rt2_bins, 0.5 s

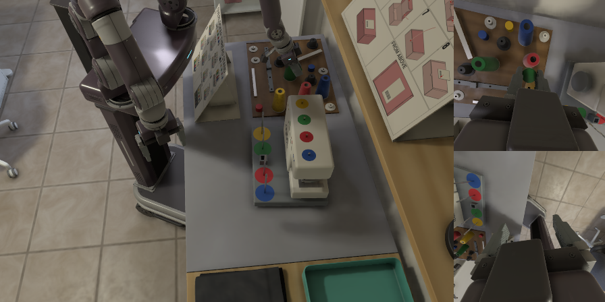R 275 -328 378, 0 0 -100, -64 -76 0, 94. L 493 291 182, 42 17 -89, 41 -91 2, 28. Base. Camera 696 -778 1226, -25 49 -83, 92 39 -5

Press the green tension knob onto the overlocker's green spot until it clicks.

0 128 128 128 128 128 128 0 154 53 183 128 118 66 209 128 128 128
